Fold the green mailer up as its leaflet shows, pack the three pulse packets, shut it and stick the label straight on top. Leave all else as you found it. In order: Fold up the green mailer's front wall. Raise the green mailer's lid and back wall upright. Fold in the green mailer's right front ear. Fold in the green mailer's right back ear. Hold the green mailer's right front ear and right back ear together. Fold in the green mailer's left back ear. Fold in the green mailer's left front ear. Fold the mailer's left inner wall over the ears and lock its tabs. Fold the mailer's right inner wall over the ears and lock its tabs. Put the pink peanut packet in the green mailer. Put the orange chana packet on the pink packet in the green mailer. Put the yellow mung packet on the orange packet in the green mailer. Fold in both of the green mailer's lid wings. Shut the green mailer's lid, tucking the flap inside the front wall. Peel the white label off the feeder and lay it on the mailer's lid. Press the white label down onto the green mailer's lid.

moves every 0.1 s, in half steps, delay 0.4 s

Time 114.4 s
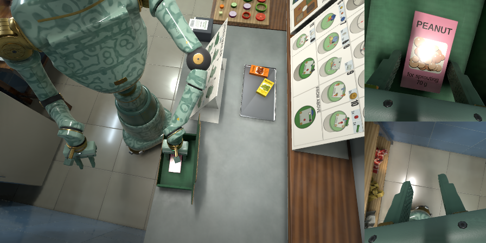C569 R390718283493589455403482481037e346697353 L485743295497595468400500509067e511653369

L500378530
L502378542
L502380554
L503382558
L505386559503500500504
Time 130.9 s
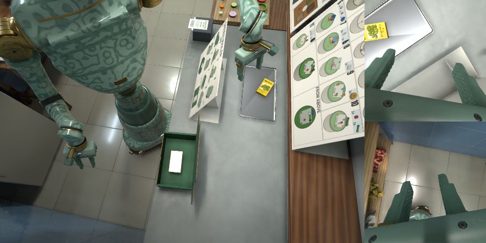C569 R390718283493589455403483481037e346697353 L567681374520595478420503440089e537622457

L550604552494478497500
L547606549496480493500
L551606542497488494500
L552600535498494496500
L535560521
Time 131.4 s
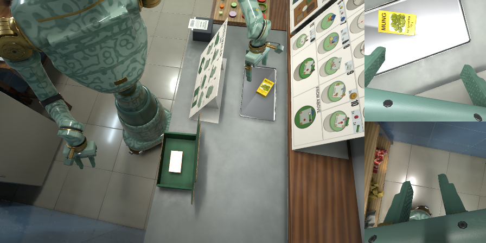C569 R390718283493589455403482481037e346697353 L583705391524595479437499423109e536624458

L513520507
hold
hold
hold
hold
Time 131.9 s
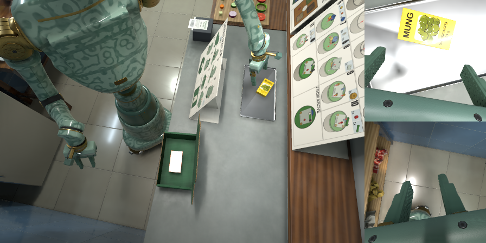C569 R391718283493589455403482481037e346697353 L595728400529594480443500418109e539630451

L497500497
L497500497
hold
hold
L500500500
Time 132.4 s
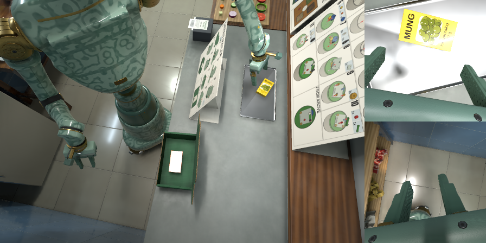C569 R391718283493589455403482481037e346697353 L595728400530593480443500418109e539630450

hold
L514514491e508508474
L540542475
L553554467
L539554476
L525544488
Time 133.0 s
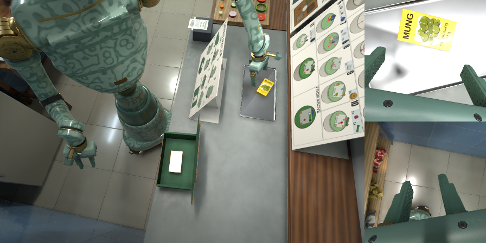C569 R390718283493589455403482481037e346697353 L595728399529593480443500418109e540631448

L513536495
L504526498
L501514499
hold
hold
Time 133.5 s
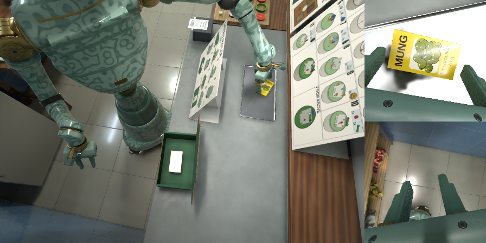C569 R391718283493589455403482481037e346697353 L604741394529594480443500418109e540644432

L499498501500500500482
hold
hold
L500500500
L499492501
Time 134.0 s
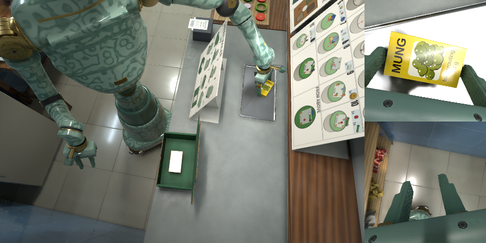C569 R390718283493589455403482481037e346697353 L604743393529593480443500418109e540645431

L487454502
L476422502500500500490
L479436505
L489474503
hold
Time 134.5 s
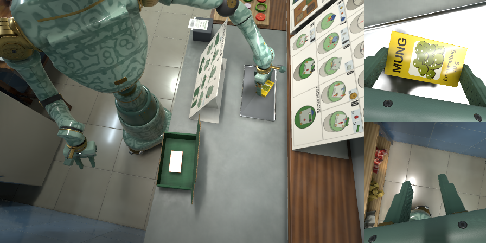C569 R391718283493589455403482481037e346697353 L604742393529594480443500418099e541642434

L500502500500500500500
hold
hold
hold
L500498500
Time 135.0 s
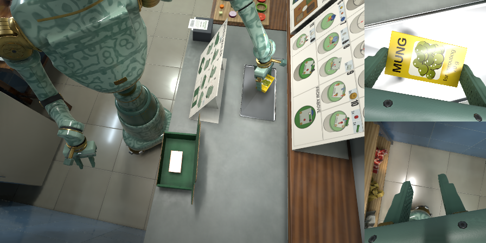C569 R391718283493589455403482481037e346697353 L601732394529594480443500418099e541635440

hold
hold
hold
hold
L499496501
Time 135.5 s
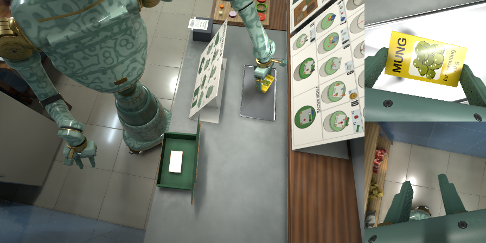C569 R391718283493589455403482481037e346697353 L601732394529593480443500418099e541635440

hold
hold
hold
L469468495
L437434491
L429414486
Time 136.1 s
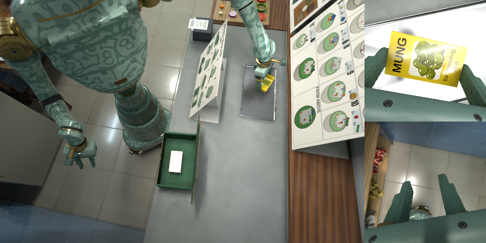C569 R390718283493589455403482481037e346697353 L601732394529593480443500418099e541635441

L437412480500500503500
L454408471500500506500
L465406462500500508500
L464408456500502506500
L456410453500504500500
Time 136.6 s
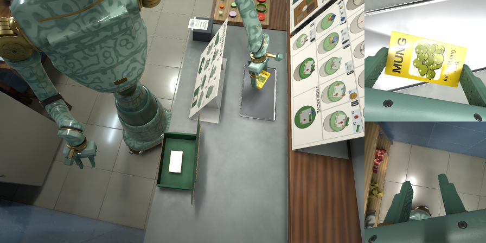C569 R390718283493589455403482481037e346697353 L588716391529593480443501418099e538626453

L447414451500506497500
L440418450498506496500
L439424446500506494500
L440424441500508494500
L443428436499508499500
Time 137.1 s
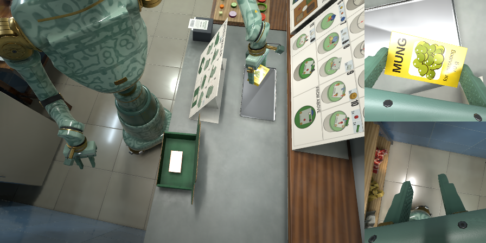C569 R390718283493589455403482481037e346697353 L577693380527594479441499419099e537623457

L444432428499506501500
Re501500501 L445436424501506501500e522486430
L445438424501506501500
L438446429500506500500
L427460435
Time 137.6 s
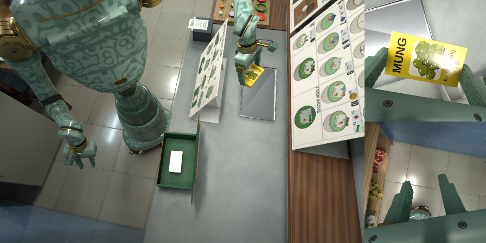C569 R390718283493589455403482481037e346697353 L561674364528593477436500423099e540622449

L416468441499502501500
L408476447
L402482450
L402486450
L402492450500498500500
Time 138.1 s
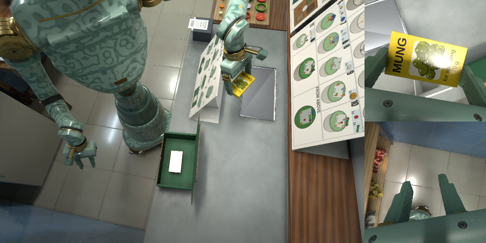C569 R391718283493589455403482481037e346697353 L546662347527593476434501425099e543618433

L403498448500496500500
L406508445500492500500
L407516444499486501500
L409522442499484501500
L410524444499484501500
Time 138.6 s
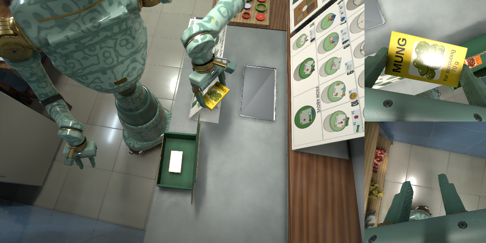C569 R390718283493589455403482481037e346697353 L518658332528593477435501424099e541612406

L413526444500484500500
L417532445499482501500
L436548449499482501500
L459566453497482500500
L479582455497482500500
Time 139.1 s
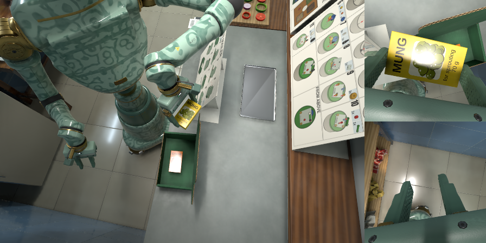C569 R390718283493589455403482481037e346697353 L494664317531593482446501416099e527607379

L493594458499480501500
L500600459499480501500
L503604459499480501500
L501604460497480500500
L503602465497482500500
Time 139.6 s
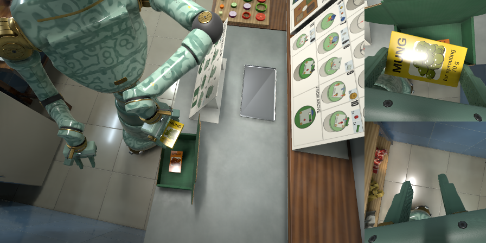C569 R390718283493589455403482481037e346697353 L484683304533593487462501407099e513617363

L502606472497482500500
L502606480499482499500
L502602489499484499500
L503596497499486501500
L504582501499490501500
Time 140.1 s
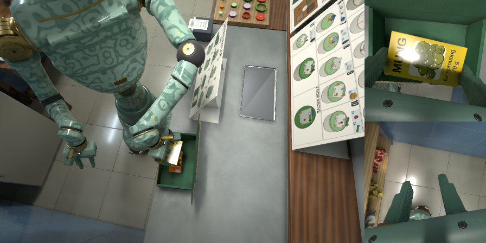C569 R390718283493589455403482481037e346697353 L484710294535594494480501402099e500636356

L504564501
L503538503
L503514503499502499511
hold
L504500501500500500500
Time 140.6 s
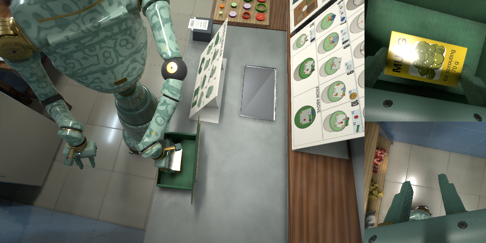C569 R390718283493589455403482481037e346697353 L484733292535594498491501400099e486651355

hold
hold
L499500501
hold
hold
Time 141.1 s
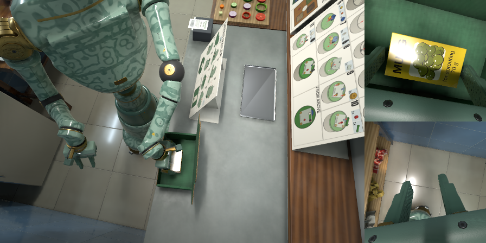C569 R390718283493589455403482481037e346697353 L485735293536593497491500400110e486652356

hold
R509478503501484499503 L500466500
R519456504501468496505 L497430500
R521446503501460496500 L496406502
R521448503503460497503 L494402500500504500497
R521448503504460496500 L493406496494520497500e545438501
R523448505503460494500 L491418495488540492496
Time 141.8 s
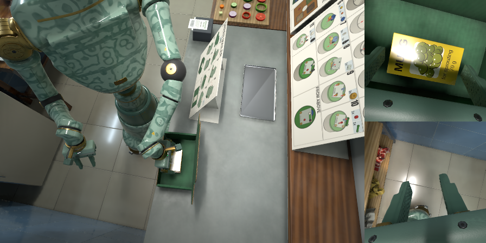C569 R392714283499589455406484470042e345697352 L484728293536593497491500400110e490648356

R521448503503460494500e507492466 L491430495484552491500
R521446503503460497505e491482451 L490436493483558489496
R523446505503462497500e465466432 L488440492483558489500
R520448505504462496500e443452420 L487442491483558489496
R519448506504460496500e439442419 L487442491480560489500
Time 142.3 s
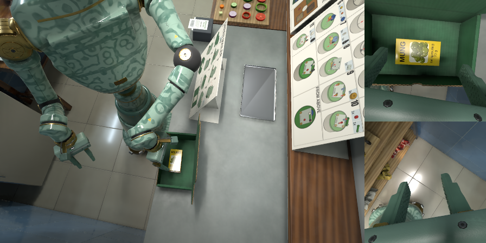C569 R398700284519590460423489437045e347696345 L482706292536591480466493406103e503634357

R520448508504460496505e455444431 L488442492480560489496
R520448508504462496500e478454444 L494442492481558491500
R520448508505460494500e493462452 L498442490481558491496
R519446506504460493500e498464455 L503440491481558491500
R519446506503460494504e501462457 L504440493481558491496
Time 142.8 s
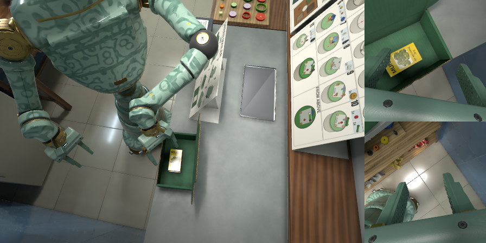C569 R403686285534590472450492414055e336683326 L478690289525581447421485440091e516627366

R517446508503462494500e506460459 L504440493480560489500
R519446509504462496503 L504440493480560489496
R519448509504460496500e501450457 L504442496483560489500
R517448508503460494500e501450460 L506444497483560489496
R513450507503464494500e509458467 L504448498483554492500
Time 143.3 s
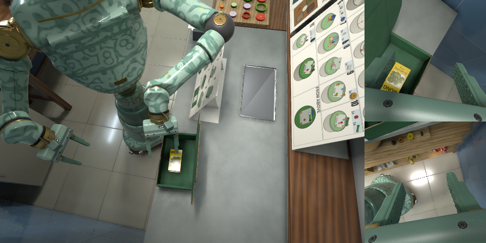C569 R409672287545588489484496401059e335673314 L479674287497569428401488492083e528622378

R513456507501468496500e512464473 L504452498484548493500
R510466504500476497500e506468479 L504462498487536493500
R506484503501488499503 L501480499493520496500
hold
R499498501
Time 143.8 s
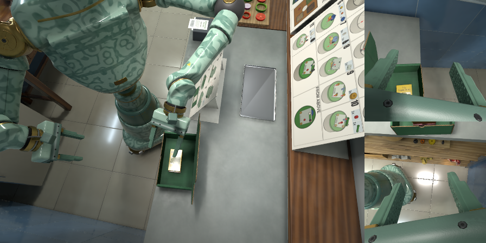C569 R413659289549587508519498402062e337661304 L480660286465559427410499543075e534613388

R499498501
hold
hold
hold
hold
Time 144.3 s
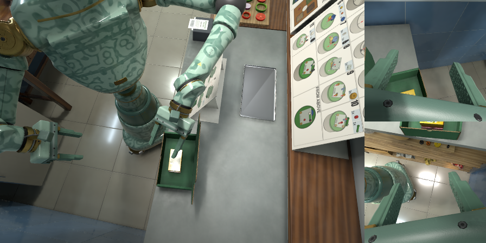C569 R413656289549586511524499403065e337659303 L480658286459557429414502551075e534612388

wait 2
B500499501
B499495508
B498489518
B497483529
B497476539
B496470548
L497500500 B496466555
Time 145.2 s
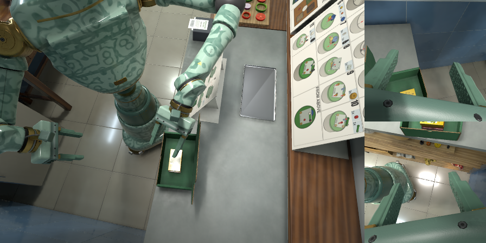C569 R415656289549586512526499403065e338659300 L481658287461557428413502548075e532612391

B496461564
B495457570
B495454575
B495451579
B495450581
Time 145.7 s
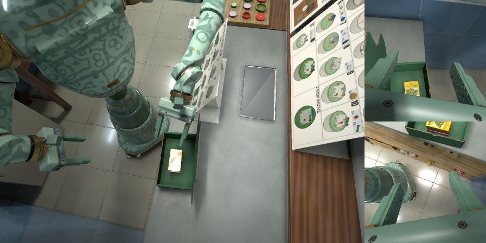C569 R421656286546586521543499410065e343659283 L486658296475557422405502532075e518613407

B495449582
B495450581
B495450581
B496453576
B496455572
